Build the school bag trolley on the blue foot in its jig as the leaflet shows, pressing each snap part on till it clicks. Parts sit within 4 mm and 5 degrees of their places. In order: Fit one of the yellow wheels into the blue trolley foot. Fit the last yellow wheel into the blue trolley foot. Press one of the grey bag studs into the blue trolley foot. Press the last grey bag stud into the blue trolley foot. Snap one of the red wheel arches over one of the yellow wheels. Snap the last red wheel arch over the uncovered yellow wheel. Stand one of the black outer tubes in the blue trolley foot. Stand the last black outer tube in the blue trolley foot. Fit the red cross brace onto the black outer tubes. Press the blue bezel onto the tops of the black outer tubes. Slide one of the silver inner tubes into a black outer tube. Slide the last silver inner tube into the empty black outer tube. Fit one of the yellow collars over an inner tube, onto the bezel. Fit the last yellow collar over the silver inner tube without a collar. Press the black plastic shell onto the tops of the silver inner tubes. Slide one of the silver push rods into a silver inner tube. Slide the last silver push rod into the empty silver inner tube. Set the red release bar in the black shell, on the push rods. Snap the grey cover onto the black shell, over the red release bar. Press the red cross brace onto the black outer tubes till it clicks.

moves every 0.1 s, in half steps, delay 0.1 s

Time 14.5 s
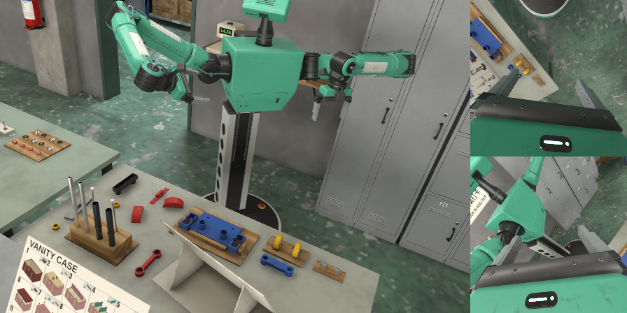C533 R483638561576531557538549422110e404599613 L603662571500600501596500528110e681618621

R481510509492502497500
R479514509492502497500
R477516509492500497500
R475520511489500495500
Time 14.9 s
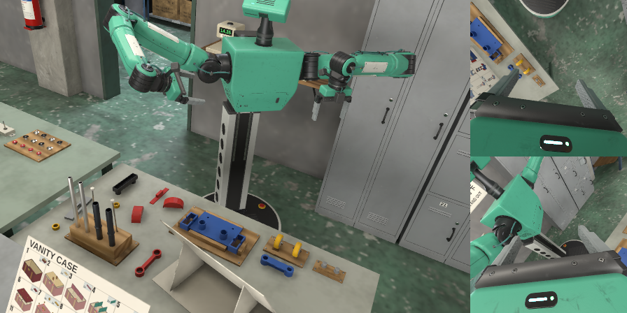C533 R479640562577533554538544418110e400602616 L603662571500600501596500528110e681618622

R475526511487500496500e478536515
R477530511487500496500e476544513
R479532511487498496500e477546511
R481536511485496496500e477552509
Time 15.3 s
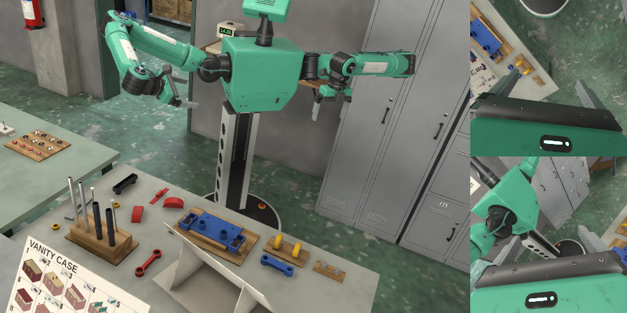C533 R473646564579535551539535415110e395610621 L603662571500600501596500528110e681619622

R485540510485496494500e477560505
R491542509485494494500e478562503
R497546508483492494500e481566497
R503548508481490495500e484572490
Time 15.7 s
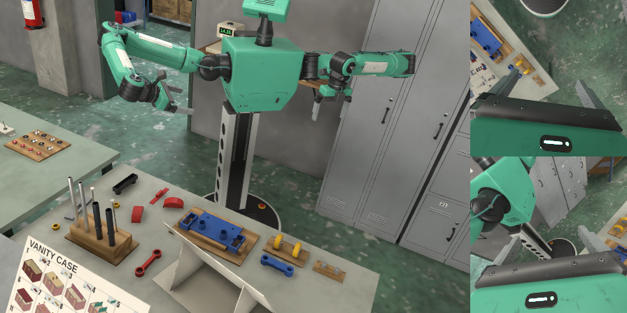C533 R470655565579537549544523413110e390622623 L603662571500600501596500528110e681619622

R511548507481488495500e488572486
R519550503479486495500e494572475
R525550503479484495500e498572470
R533548502479482495500e503566463
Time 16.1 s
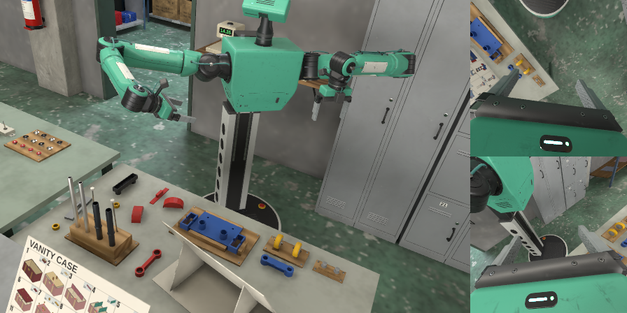C533 R472667566576540551552508415110e387636621 L603662571500600501596500528110e681619622

R540544498475480495500e510560454
R546542498475478497500e513556450
R550540497473476498500e519550445 Le498498498
R554534495472474500500e522540438
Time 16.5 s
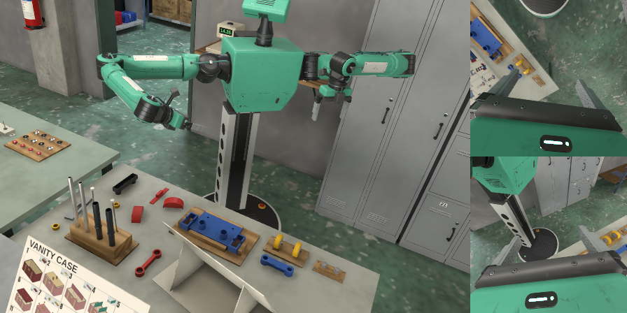C533 R480677565570547554565492424110e389649612 L603662571500600501596500528110e681619622

R560530494468472500500e531534431
R560528494470472502500e533522431
R558524494470472502500e537514432
R557518492468470504500e537502432
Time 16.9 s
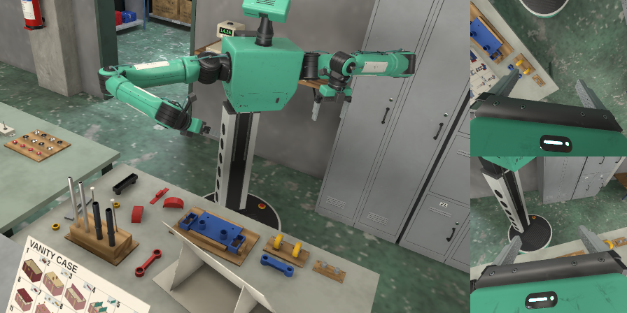C533 R492684563558559556579477442110e395656599 L603662571500600501596500528110e681618622

R553514491466470505500e541492434
R549510489467472507500e542486438
R547508491467472507500e542478442
R543504490467472509500e545472443
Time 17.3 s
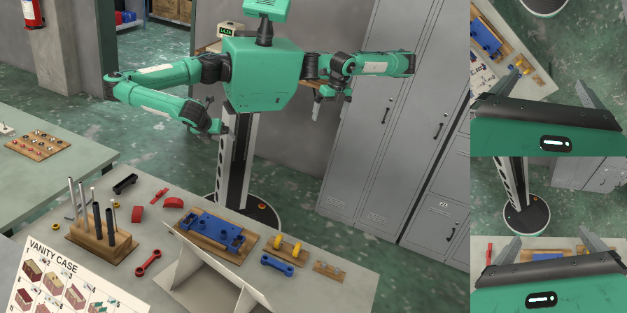C533 R504688560543574551590470469110e403655585 L603662571500600501596500528110e681618622

R539500487467472511500e543464448 Le500502498
R534500485469474510500e544460454
R530498486469476510500e543456460
R526494484471476510500e538454466
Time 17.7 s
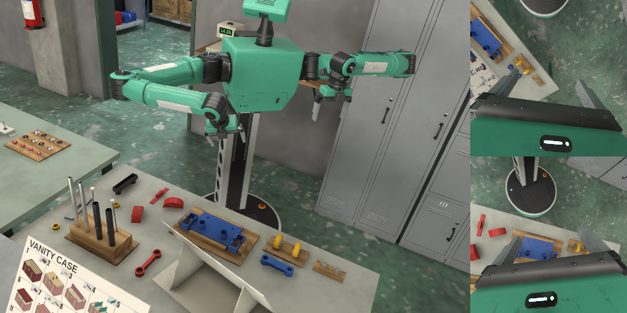C533 R512689557527588539596472496110e412647574 L603662571500600501596500528110e681618622

R522492485471478510500e535454473
R518492483473480510500e533456477
R514490484475482511500e535454479
R510490484479484511500e532458483
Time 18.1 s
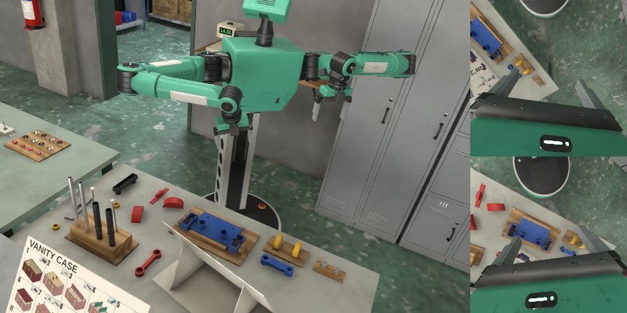C533 R517688553514596522597481518110e420637568 L603662571500600501596500528110e681618622

R508488487481486509500e529464488
R508488487481488509500e523464491
R505490489483488508500e521468493
R503490492487490506500e518474496
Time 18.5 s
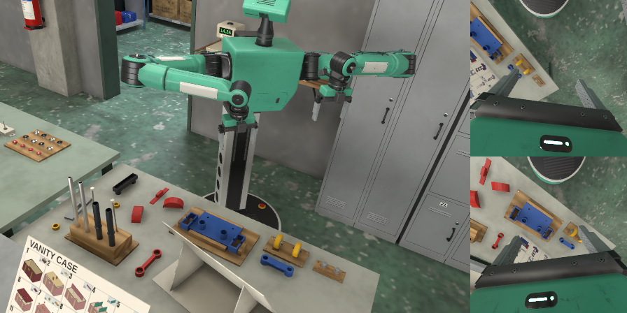C533 R519686549506599510595491530110e425628566 L603662571500600501596500528110e681618622

R503492494491494505500e514480496
R501494496492496503500e514486496
R502494498496496503500
R500496500
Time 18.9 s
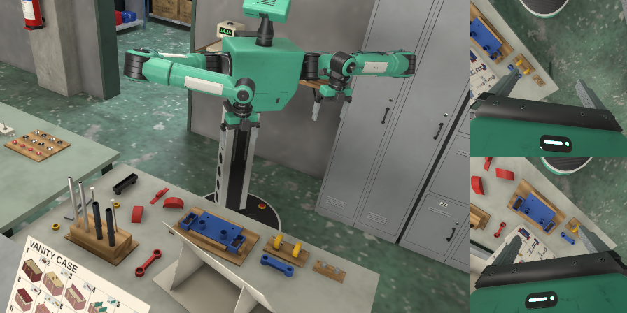C533 R520685547501600501593499537110e428623565 L603662571500600501596500528110e681618622

hold
hold
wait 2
B501500499
B504499492
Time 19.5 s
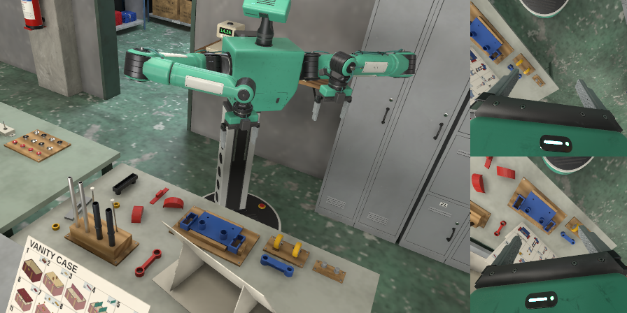C533 R520685546500600501593500538110e428623565 L603662571500600501596500528110e681618622

B510498479
B518498465
B524497453
B529495443
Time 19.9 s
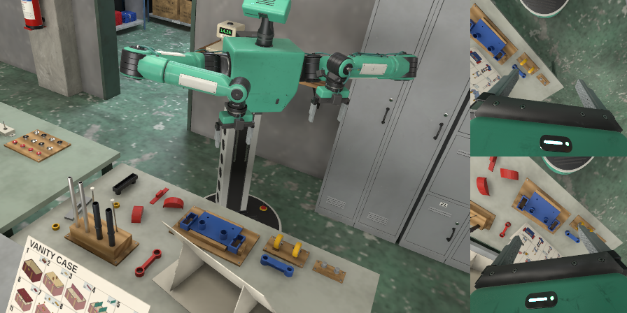C533 R512684544500600500595500532110e422623567 L598662563500600500598500522110e677618609

B532493436
B535493430
B536493427
B536493428
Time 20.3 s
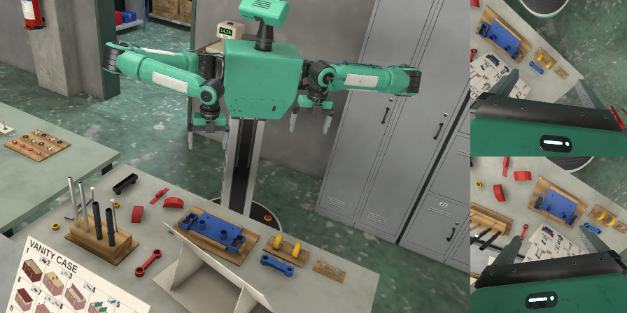C533 R488685537500600501599500513110e404623578 L575662539500600501600500503110e662618569

R500498502498500500500 B534493432
B531494438
B525496448
B520497459
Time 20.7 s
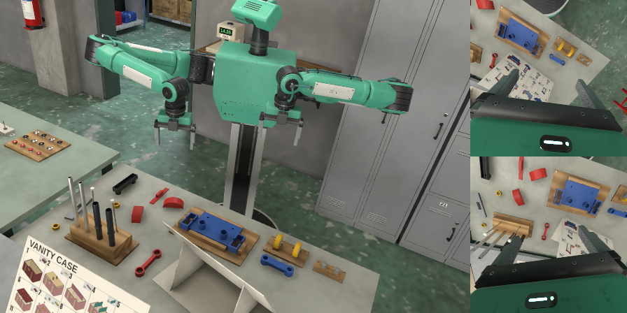C533 R460685535500600500600500492110e387623593 L546662520500600501598500482110e638618531

B514498472
B507499486
hold
hold
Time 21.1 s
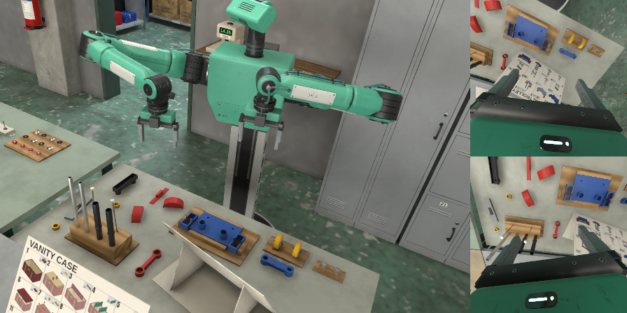C533 R448685537500600500599500483110e381623601 L532662514501600500596500473110e625618516

hold
hold
hold
hold
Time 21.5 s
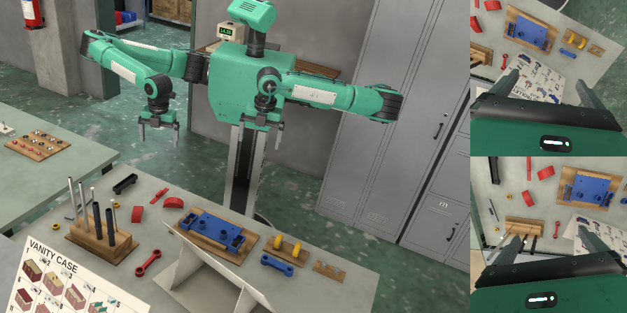C533 R449684537500600500599500483110e381623601 L533662514500600500596500473110e625618516

hold
hold
L517530506500502500460
L531564506500504500460
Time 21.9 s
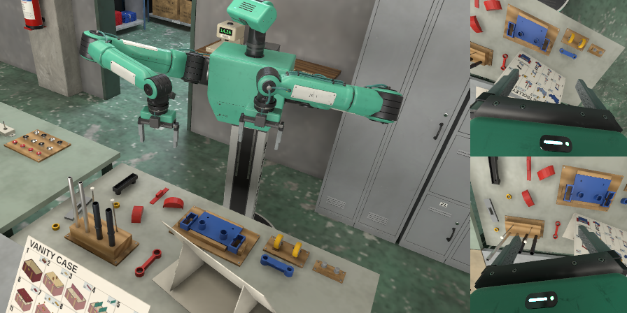C533 R449685537500600500599500483110e381623601 L533662514500600500596500473110e625618516

L539584507500506500460
L542592508500506500464
L540594509500506500500e537546507
L538596509498506500500e536544509
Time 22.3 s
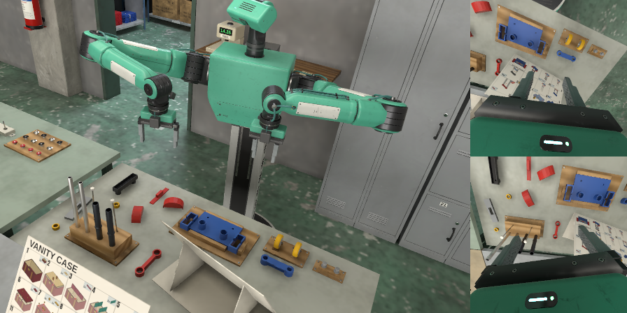C533 R449685537500600500599500483110e381623601 L540679515500600501595500469048e633628517

L536594509498506500500e534548509
L536596509500506500500e532550510
L535594507500506500500e528548510
L537596507500506500500e528548512
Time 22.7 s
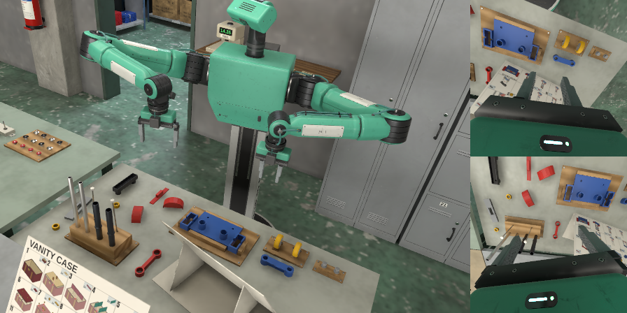C533 R449684537500600500599500483110e381623601 L548701516500600500594500465048e641638519

L535594507500506500500e524548513
L535596507498506500500e522546513
L535596507498506500500e522542515
L536596509500506500500
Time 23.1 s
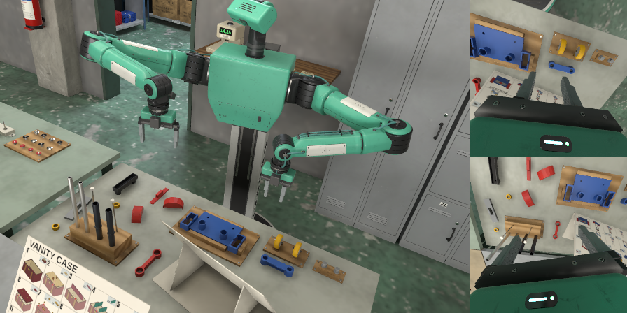C533 R449685537500600500599500483110e381623601 L556723517500600500592500461048e647649522

L536594509500506500500
L535594507498506500500
L535596507498506500500e512536512
L535592507500506500500e508534511
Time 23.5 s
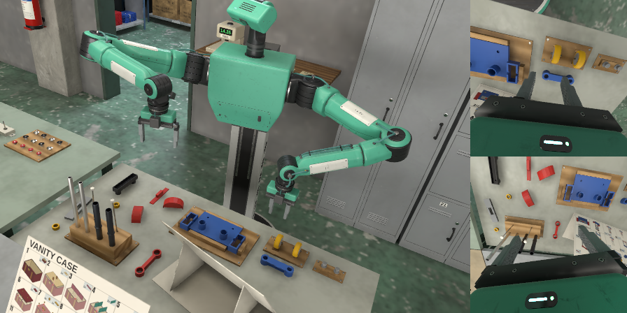C533 R449684537500600500599500483110e381623601 L563744519500600500590500456048e651658526

L529576506500504500500e505526507
L521558505500504500500
L509530505
L503508504
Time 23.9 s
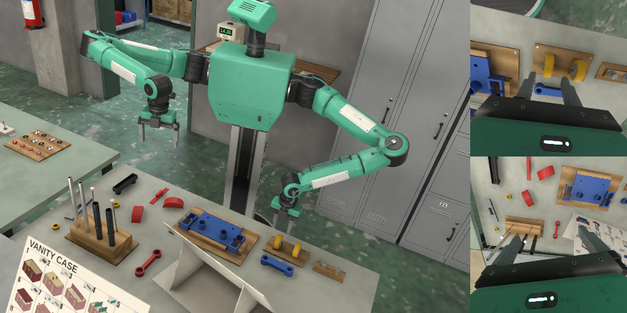C533 R449684537500600500599500483110e381623601 L570762520500600500588500453048e652664528

hold
hold
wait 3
L500496502
hold
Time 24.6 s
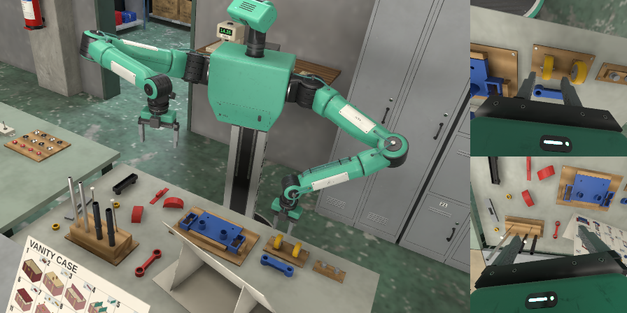C533 R449685537500600500599500483110e381623601 L570763520500600500588500453048e652665528

hold
hold
L496526503498500502500
L494552501
L496552501
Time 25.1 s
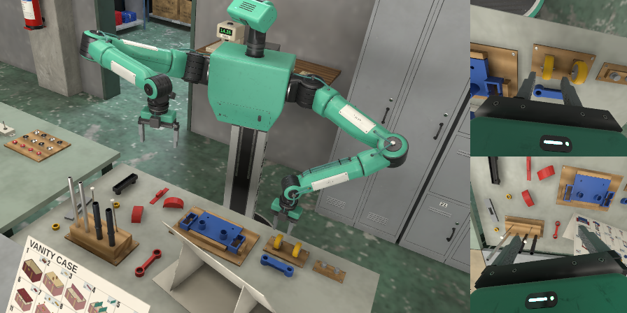C533 R449684537500600500599500483110e381623601 L570765520500600500588500453048e652666528

L500538500
L500520502
hold
hold
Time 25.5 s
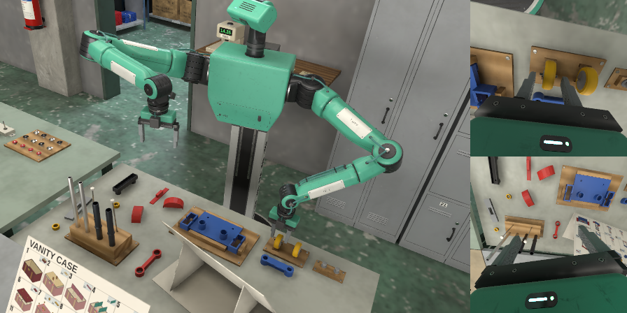C533 R449685537500600500599500483110e381623601 L569774520499600500588500453048e649671527

L500498502500498500460
L500500502500498500460
L500500502500500500460
L500498502500500500478
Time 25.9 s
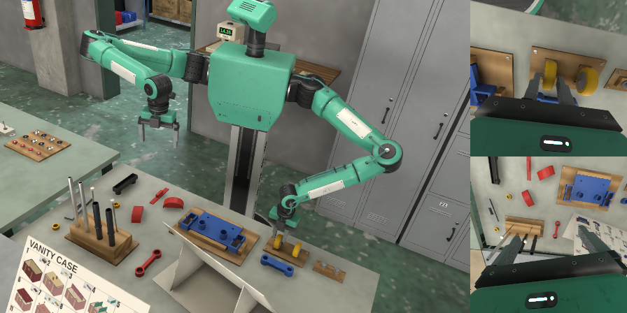C533 R449684537500600500599500483110e381623601 L569774520499600500588500453022e649671527

hold
hold
L498468502
L492438503e508468497
L467428509
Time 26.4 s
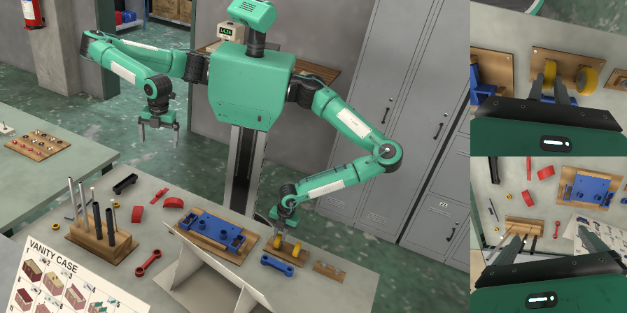C533 R449685537500600500599500483110e381623601 L569771520499600500588500453021e650670527

L437436515
L414452518
L404468521e416504449
L400482522
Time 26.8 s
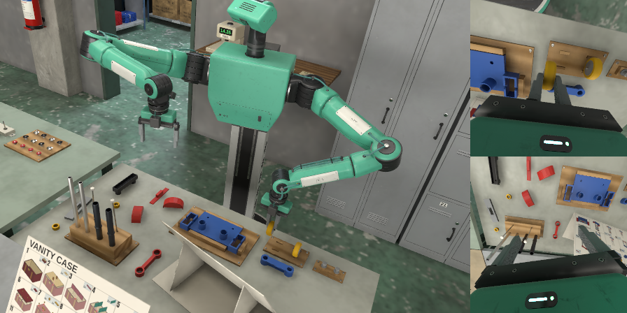C533 R449684537500600500599500483110e381623601 L557758522499600500588500453021e643666521

L398488524
L399490526
L400492524e399516470
L398494522e397512474
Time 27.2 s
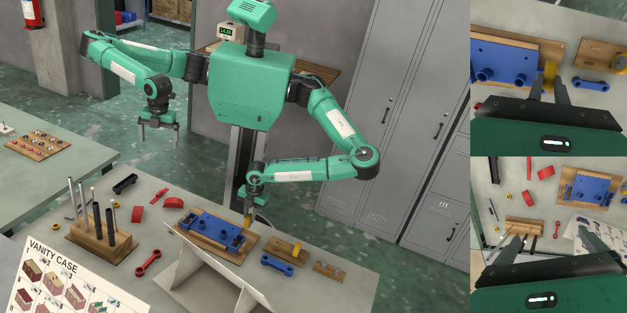C533 R449685537500600500599500483110e381623601 L535755527500600500588500453021e622670512

L400494522
L400496524
R502498502 L400498524
L400500524e397516502
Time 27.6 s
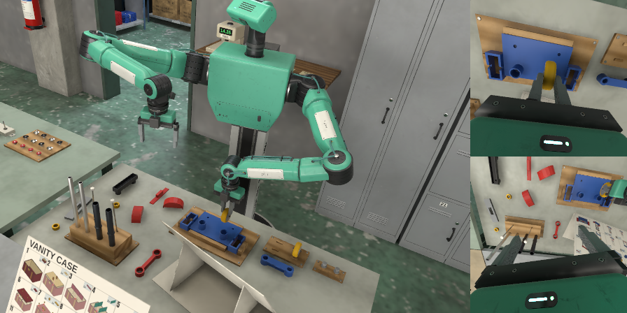C533 R449685537500600500599500483110e381623601 L512754532500600500588500453021e598674508

L400502524e398512506
L402504522e401516514
L406510521e408518519
L426516516
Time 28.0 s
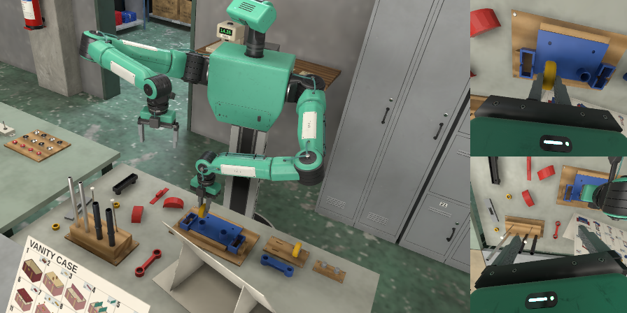C533 R448685537500600500599500483110e381623601 L490755537500600500588500453021e575677509

L451522513
L479514507
L496504503
hold
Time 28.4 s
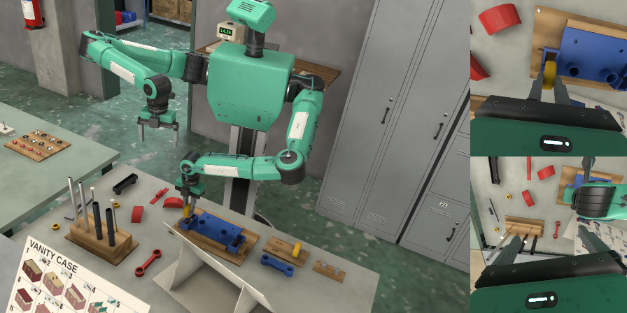C533 R448685537500600500599500483110e381623601 L477759540500600500588500453021e564681513

hold
hold
hold
hold
